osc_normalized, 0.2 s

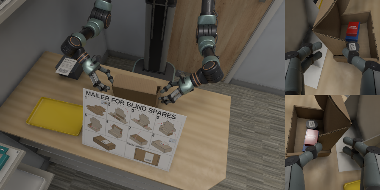R 661 -126 162, 30 75 -59, 94 -13 31, 43, tips 0 -30 145, 12 30 146, -12 29 147. L 662 134 162, 28 -76 -59, -95 -10 -31, 42, tips 0 30 145, 12 -29 147, -12 -30 147. Base. Camera 1144 133 905, -52 -10 -84, -22 98 1

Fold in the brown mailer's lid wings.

[-0.018, 0.100, -0.014, 0.000, -0.059, 0.083, 0.40, 0.000, -0.002, -0.001, 0.000, -0.004, -0.001, 0.000, -0.006, -0.001, -0.017, -0.097, -0.010, -0.010, -0.058, -0.068, 0.40, 0.000, -0.027, -0.007, 0.000, 0.012, -0.006, 0.000, 0.015, -0.005, 0.000, 0.000, 0.000]
